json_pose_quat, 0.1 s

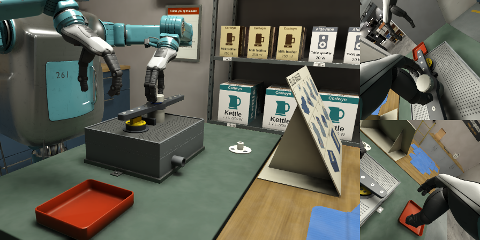R 456 -212 234, 0 0 -100, 100 1 0, 71, tips 15 4 124, 23 90 126, 6 90 125. L 454 31 182, 0 1 -100, -23 97 1, 59, tips 15 -10 124, 24 -84 125, 6 -84 126. Base. Camera 932 -725 348, -45 85 -26, 88 47 3
{"right": {"position": [0.456, -0.212, 0.234], "rotation": [0.000, 0.704, 0.710, 0.002], "gripper": 0.071, "thumb": [0.015, 0.004, 0.124], "index": [0.023, 0.090, 0.126], "middle": [0.006, 0.090, 0.125]}, "left": {"position": [0.454, 0.031, 0.182], "rotation": [0.000, 0.113, -0.994, -0.004], "gripper": 0.059, "thumb": [0.015, -0.010, 0.124], "index": [0.024, -0.084, 0.125], "middle": [0.006, -0.084, 0.126]}, "base": [0.000, 0.000, 0.000]}

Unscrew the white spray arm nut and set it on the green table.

{"right": {"position": [0.456, -0.213, 0.233]}, "left": {"position": [0.454, 0.030, 0.181], "rotation": [0.001, -0.017, -1.000, 0.000], "gripper": 0.050, "thumb": [0.015, -0.016, 0.124], "index": [0.024, -0.079, 0.125], "middle": [0.006, -0.079, 0.126]}}
